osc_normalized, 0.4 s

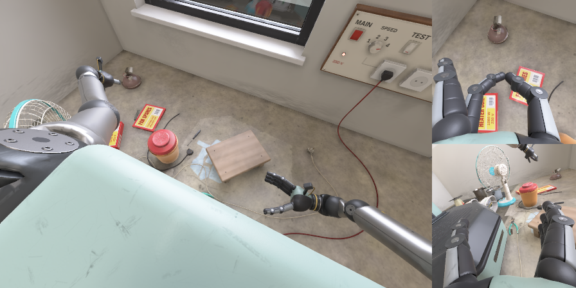R 361 -70 288, -23 97 -7, 95 21 -25, 126, tips 0 -75 145, 23 74 147, 0 74 147, -23 74 147. L 539 858 315, 54 41 -73, 45 -88 -16, 0, tips 0 11 144, 23 -91 139, 0 -4 146, -23 -90 139. Camera 112 31 982, 44 22 -87, 45 -89 0

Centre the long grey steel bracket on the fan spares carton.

[0.000, 0.000, 0.000, 0.000, 0.000, 0.000, -1.00, 0.000, 0.000, 0.000, 0.000, 0.000, 0.000, 0.000, 0.000, 0.000, 0.000, 0.000, 0.000, 0.003, 0.003, -0.018, 0.000, 0.000, 0.000, 0.99, 0.000, 0.000, 0.000, 0.000, -0.015, -0.013, 0.000, 0.000, 0.000, 0.000, 0.000, 0.000]
